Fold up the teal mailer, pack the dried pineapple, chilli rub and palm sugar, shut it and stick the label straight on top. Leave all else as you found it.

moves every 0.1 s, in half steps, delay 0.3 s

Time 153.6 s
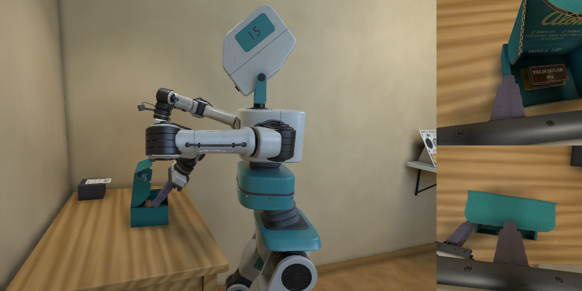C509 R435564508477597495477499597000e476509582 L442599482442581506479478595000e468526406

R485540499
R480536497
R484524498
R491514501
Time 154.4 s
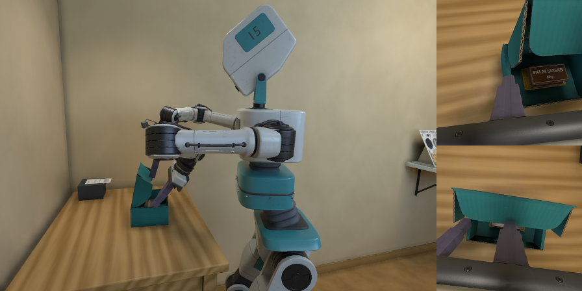C509 R433578508474596494477500597000e475515583 L442599482442581506479478595000e468526407

R508480503498532493540
R509474503499538491540
R509476503499538491540
R508474503499538491500
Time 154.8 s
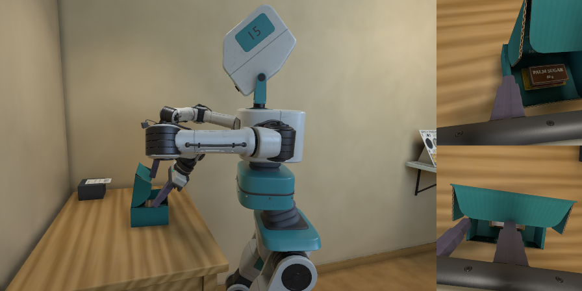C509 R434577508475597496485500599000e474514582 L442599482442581506479478595000e468526407

R506474502498538493500
R500474500498538493500
R496474501499538491500
R490474498499536491500
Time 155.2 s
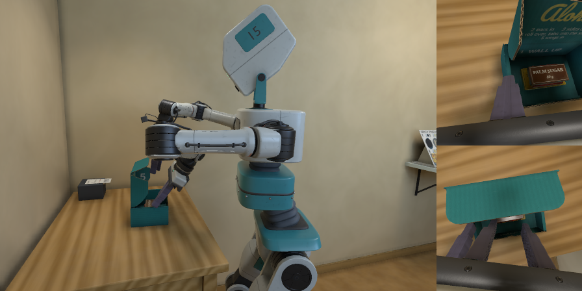C509 R437571509480598501514501599048e473510579 L442599482442581506479478595000e468526407

R484476496498536493500
R478480496498538493500
R474482497499538491500
R472484496499538491500
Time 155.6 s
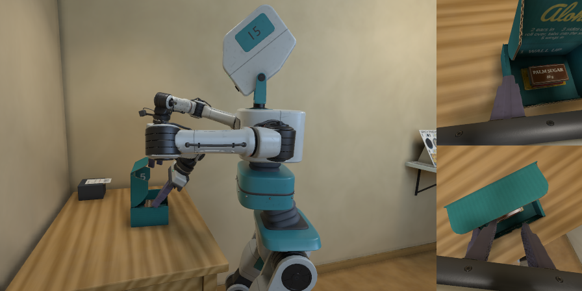C509 R436565509487599505541501591048e472507574 L442599482442581506479478595000e468526407

R472486496498536493500
R472486496498536493500
R472486496498538493500
R470488493498538493500
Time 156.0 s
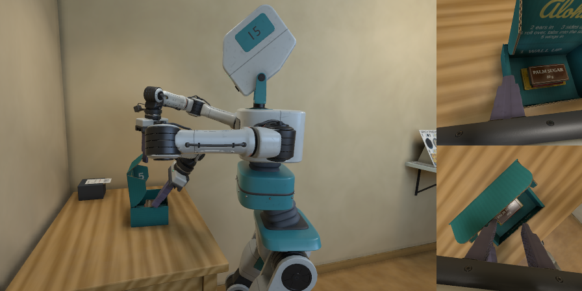C509 R432560508495600507565498576048e471505567 L442599482442581506479478595000e468526407

R470490495500538494500
R468496495500538494500
R468506495498536493500
R470518495498536493500
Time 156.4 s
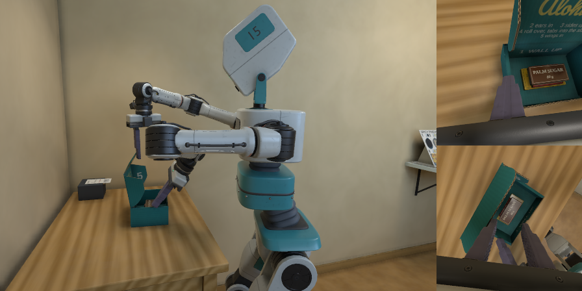C509 R426557506502600506584495554048e469504559 L442599482442581506479478595000e468526407

R475528497498536493500
R488542498501522492500
R499552502503506492500
R519548505503500492500
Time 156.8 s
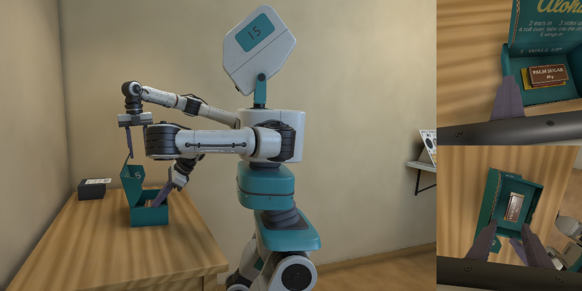C509 R421558505509600504595490529048e468506552 L442599482442581506479478595000e468526407

R535540510501500492500e500510534
R543540511500500494500
R543544511
R529544508
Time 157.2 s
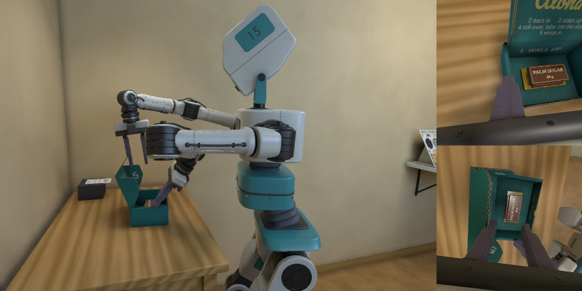C509 R424567506515599504596484522048e467510555 L442599482442581506479478595000e468526407

R513542505500500500500
R509542505498500510500
R511542506495500519500
R511534504494500523500
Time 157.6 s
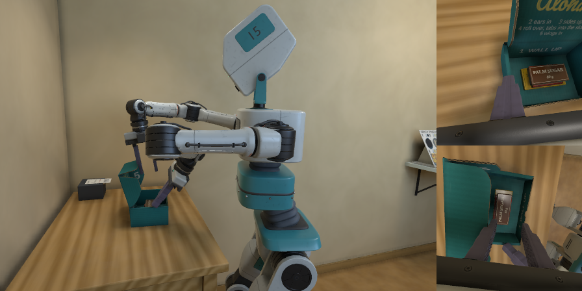C509 R432575508516599504596483522048e468513563 L442599482442581506479478595000e468526407

R509526503494500521500
R508522503494500521500
R508522503494500523500 L500528494497500490500
R511528504494500528500 L499502478503504480500
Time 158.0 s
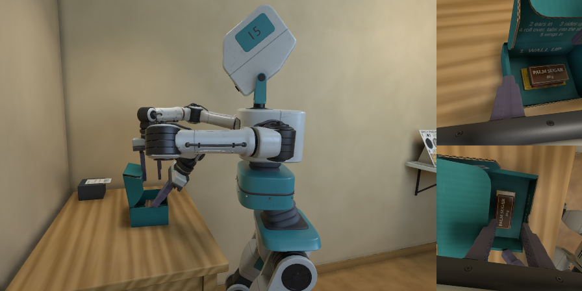C509 R435582508501600501597499523048e471515574 L442599482442581506479478595000e468526406

R515534505492500533500 L499472457508506467500e529466419
R516534504492500533500 L494450436513508464500
R516530504493500530500 L498444425515508465500
R514530503494500523500 L499452416514508467500
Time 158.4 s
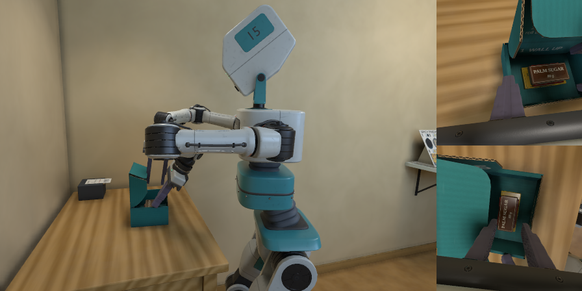C509 R437587509480598496595520522048e475516584 L442599479450586509479478595000e471523397

R512526502496498518500 L497458422512508468500
R510516502498498510500 L498472452508506479500
R504506501499500504500
hold
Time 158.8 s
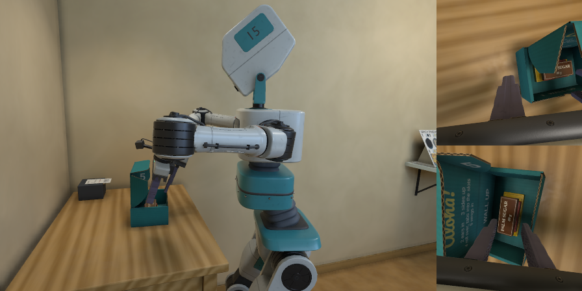C509 R440594510460591491589541521048e478520590 L442587463474594521478473594000e484519376

hold
hold
hold
R501500498 L502502501
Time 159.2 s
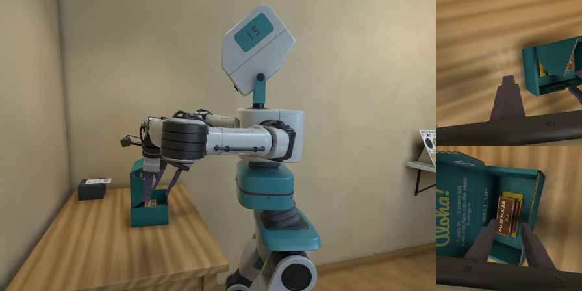C509 R441595510457590490587544521048e478521590 L442585459481595524478472594000e485519375

R503498499 L503500499
R503498499 L503500499
hold
hold
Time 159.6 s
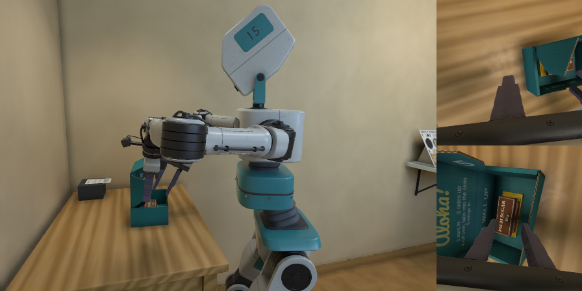C509 R441595510457590490587544521048e478521590 L442585459481595523478473594000e485519375

R502494501501500498500 L501502503499498502500
R506460502502500494500 L507508522495496513500
R509424503502500488500 L512514543489492526500
R508406503504500482500 L514516554486490533500e455484558
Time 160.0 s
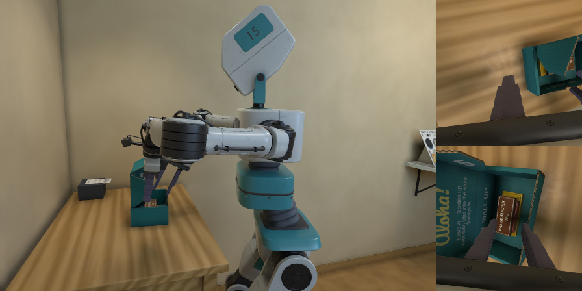C509 R442594510458590491588543521048e478520590 L442585459480595523478473594000e485519375

R504404501506500477500 L512518553488490534500e452490574
R498404499507498475500 L507520556488490532500e447498592
R492406497505498474500 L502524558490492528500e450506601
R479414494505500474500 L491538559491496518500
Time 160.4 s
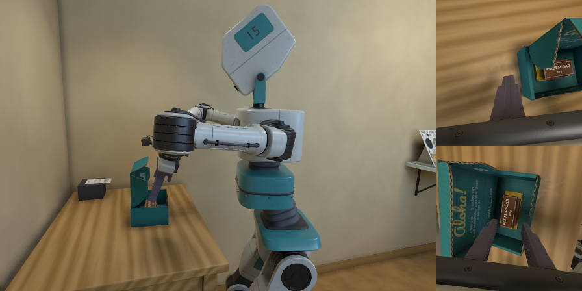C509 R443575510469595493592532522048e479510588 L445588469458590512477476595000e477517387

R461430490507500475500 L482552549495498509500
R436464483507500475500 L486546527499498504500
R420496479507500475500 L495532507
R423510483506502479500 L500522500
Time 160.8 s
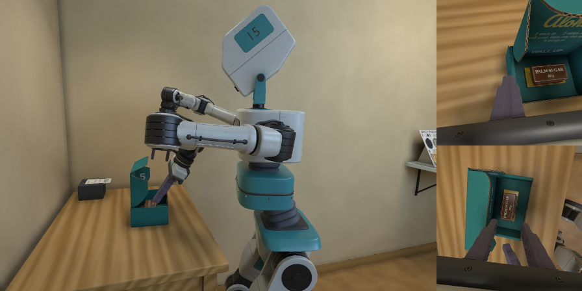C509 R439557509488599497596512524048e476502579 L443596481445583504477480595000e468521407

R431512485505502485500 L501522498
R436514489505500487500 L501528498
R454530492504500489500 L501530496
R479550499503502491500
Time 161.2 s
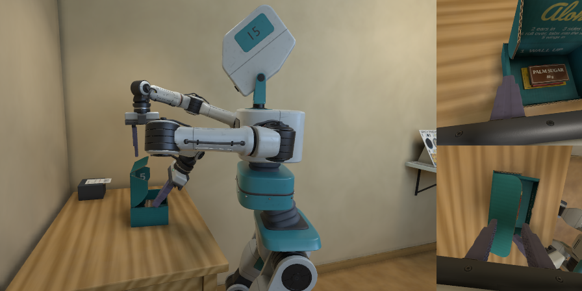C509 R423556505506600501597494524048e469504558 L443599483443582505477478595000e467524408

R498556506503502492500
R506544507503500492500
R518532509502500494500
R535526510
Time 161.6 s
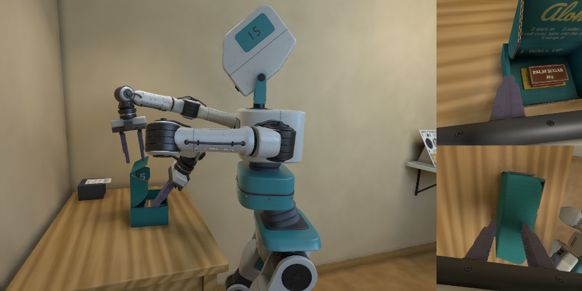C509 R419565504515599504596484524048e467509548 L443599483442582505477478595000e467524408

R546526515e505500563
R548530513
R538536512
R521540506501500498500
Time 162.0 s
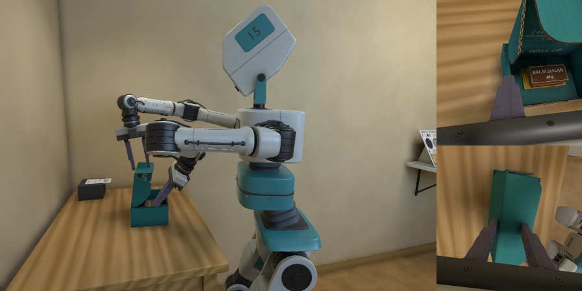C509 R427570506517599504596483523048e467511557 L443599483442582505477478595000e467524408

R511542504501500504500
R519554507498500512500
R524558509496498516500 L499520496507500494500
R527556508497498514500 L501500492520502492500
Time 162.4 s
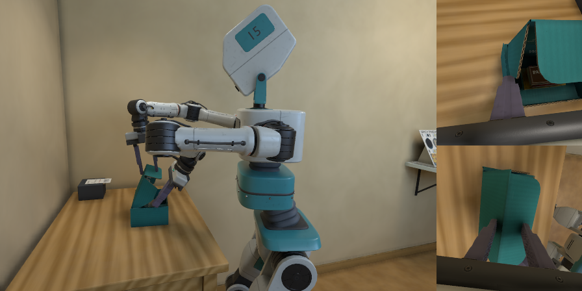C509 R431574507512599503597488523049e468512565 L443599483442582505477478595000e467524408

R524548504499498515500 L501482468523504485500e533490403
R522542504498498516500 L500464436517508476500e554468381
R519540505496498522500 L498452425510510472500e565458381
R521544506494498528500 L496450428507510469500
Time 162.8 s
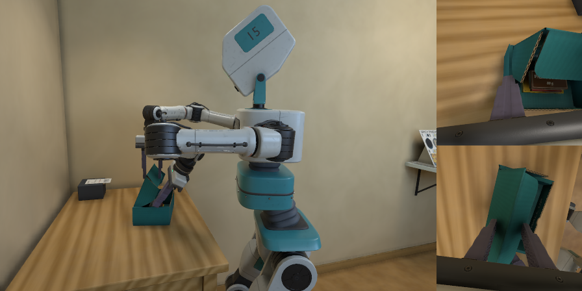C509 R435581508494600499597506523049e472513576 L444598480448584515477469592000e471524397

R523548506493498530500 L494458434502510467500
R515542505493498530500 L492460440497510467500
R518540504496498524500 L496472458498508476500
R515534505495500519500 L500488483500504489500
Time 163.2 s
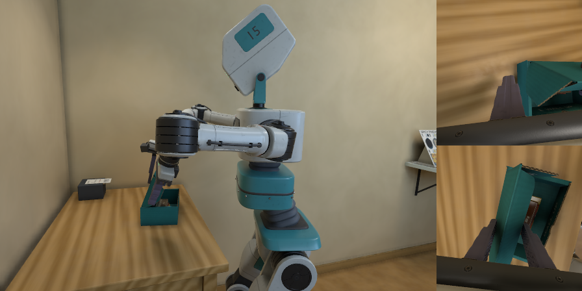C509 R438588509472596494593529522049e476515586 L443589464469592523477469592000e484517377

R515530505498500510500 L501500496
hold
R498510499
hold
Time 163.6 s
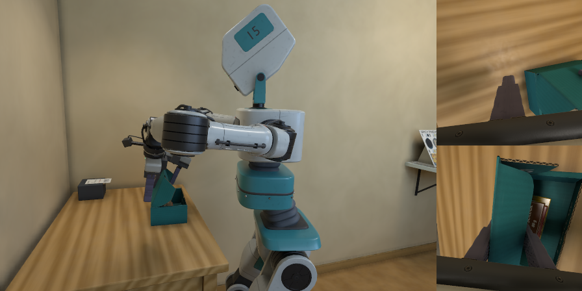C509 R442593510458590490588543521049e478519590 L443585459480595523477472593000e486516374

R500508500500500500540
R498504499499500502540
R497500501499500502540
R504480501502500501540
R511452504503500499540
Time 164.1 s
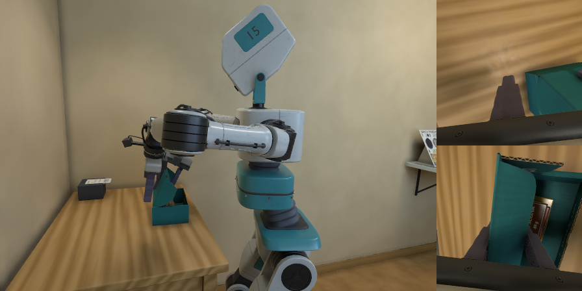C509 R442594510458590490588543521049e478520590 L443585459480595523477473593000e486516375

R518432502501498496531e511456504
R519424505500498494500 L500500500
R513418505502500490500
R508416503505502487500
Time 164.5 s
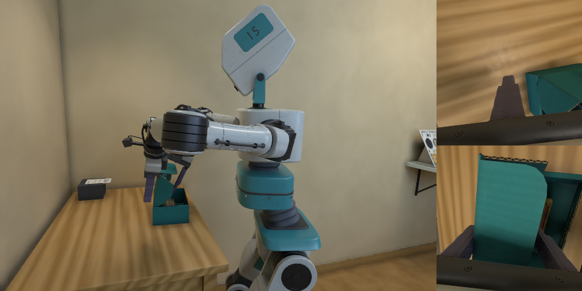C509 R444587510459591491588542522089e480514591 L443585459480595523477473593000e486516375

R506414500505500485500
R504412499504500484500
R502434501502500488500
R502472501502500494500
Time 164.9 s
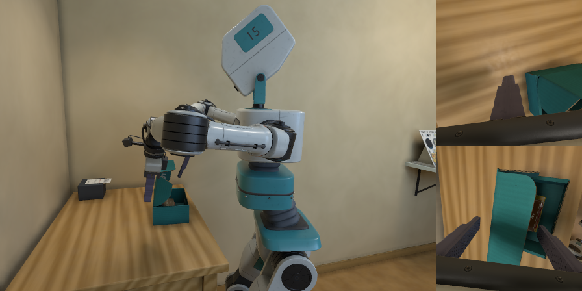C509 R447569511467594492591534523112e482505590 L442585459480595523477473593000e486516375

R500496500
hold
hold
hold
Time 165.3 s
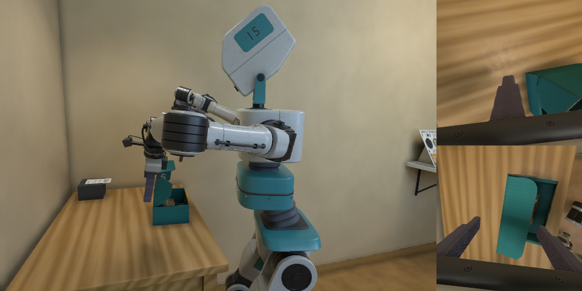C509 R448558511474596494593527523112e482501588 L442585459480595523477473593000e486516375

R541504511501500492460
R582510521504500482460e515492516
R595520524505502481460
R590536522504502482460
R578556520503500486461
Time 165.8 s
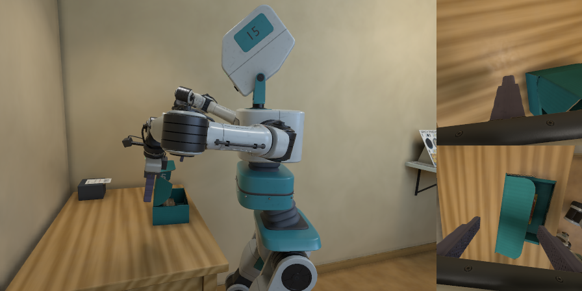C509 R453558513477597495594523524112e483501590 L442585459480595523477473593000e486516375

R566570518502500490500
R553580513503500492500
R540586508 L500502500503500499500
R524590504e490538505 L499506504515502501500
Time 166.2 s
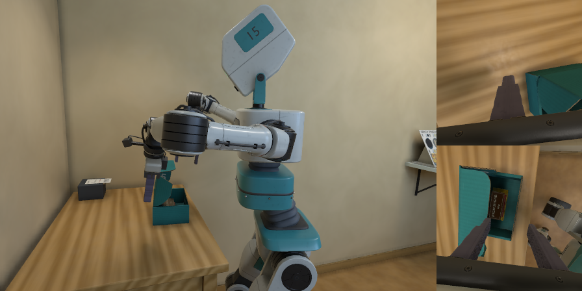C509 R472568517488599498596512523068e485505594 L442585459480595523477473593000e486516375

R512590502499500502500e489538500 L500510506529504502500
R504588499499500504500 L500510506535504504500
R502588501499500504500 L500512506535504504500
R501590503499500504500 L499512508535504502500
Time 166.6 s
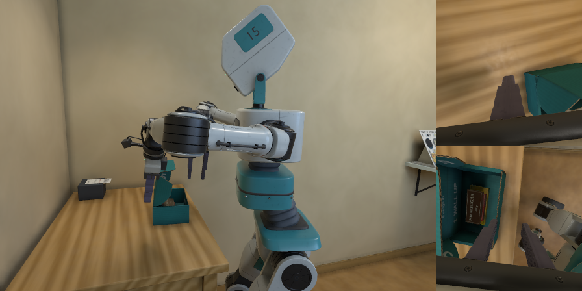C509 R479587519490600499597510523047e483513595 L442586460480593530478466591000e490520370

R500584500499500504500 L499512508537504503500
R491552497 L500512506537504505500
R481518495 L500512506535504504500
R470502493 L499510508535504502500
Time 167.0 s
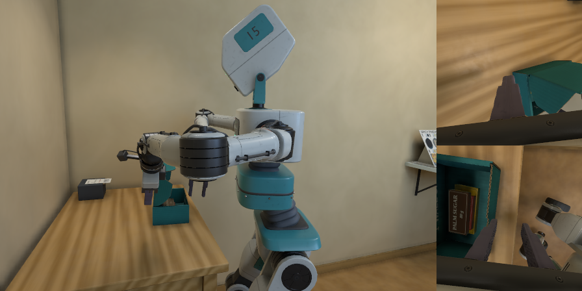C509 R479608519487599498596513523047e480525594 L442589462479579557482439578000e500528362

R463500491e494492493 L501512509535504502500
R457498489e493490489 L500512506535504504500e527536491
R455498490e493494489 L498510506534504506500e520538497
R457500491e493494491 L499506504522502504500
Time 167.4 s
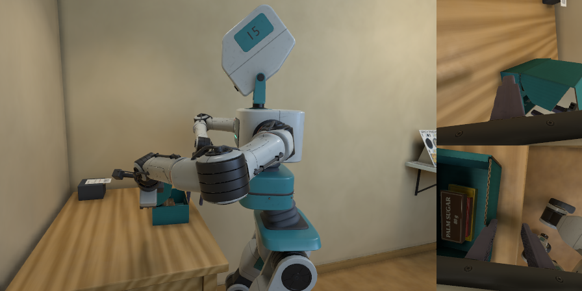C509 R475611518487599497596513523047e479526592 L442591463479563575485423562000e507536358

R465494491e493494489
R484458496
R500418500500500500500
R502400501501500498500
